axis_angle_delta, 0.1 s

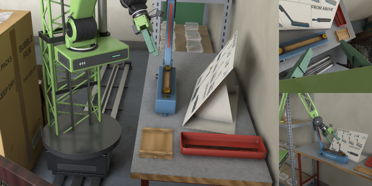R 699 0 219, 64 0 -77, 58 -66 48, 90. Base. Camera 1802 -841 757, -72 51 -46, 57 82 2

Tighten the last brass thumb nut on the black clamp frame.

done
